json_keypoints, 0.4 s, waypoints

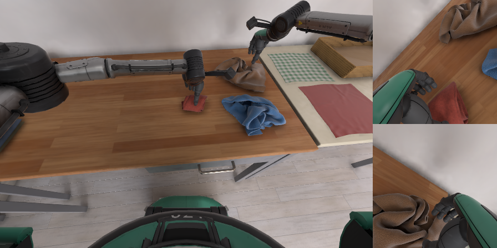R 730 -299 919, 8 -1 -100, 99 -8 9, 50, tips 15 15 125, 21 79 125, 4 79 125, -13 80 122, -28 82 110. L 549 -42 853, -3 1 -100, -100 8 3, 67, tips 15 -6 124, 21 -88 125, 4 -88 125, -13 -89 122, -28 -90 109. Base. Head 0 49. Camera 138 0 1265, 55 0 -84, 0 -100 0
{"right": {"points": [719.6, -297.7, 1038.5, 695.1, -296.4, 916.0, 764.4, -301.6, 921.9], "thumb": [14.8, 14.6, 124.6], "index": [21.2, 79.3, 125.4], "middle": [4.1, 79.3, 125.2], "ring": [-12.8, 79.8, 122.0], "little": [-27.7, 81.5, 109.6]}, "left": {"points": [552.9, -43.1, 973.3, 505.5, -38.1, 854.8, 592.5, -45.4, 851.9], "thumb": [15.1, -5.6, 124.1], "index": [21.4, -87.9, 125.1], "middle": [3.9, -87.9, 125.3], "ring": [-12.6, -88.6, 121.9], "little": [-27.7, -89.7, 109.1]}, "base": [0.0, 0.0, 0.000], "head": [-0.001, 0.850]}

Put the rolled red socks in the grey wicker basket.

{"right": {"points": [719.6, -297.6, 1038.5, 695.0, -296.3, 916.0, 764.5, -301.6, 921.9], "thumb": [14.9, 14.3, 124.6], "index": [21.2, 79.5, 125.4], "ring": [-12.8, 80.0, 122.0], "little": [-27.6, 81.1, 109.5]}, "left": {"points": [539.1, -42.0, 972.6, 489.3, -35.6, 852.7, 588.8, -45.6, 852.6], "thumb": [15.0, 3.4, 124.1], "index": [21.5, -96.4, 125.2], "middle": [3.9, -96.3, 125.3], "ring": [-12.7, -97.0, 122.0], "little": [-27.6, -97.8, 106.2]}, "base": [0.1, 0.1, 0.000], "head": [-0.003, 0.848]}
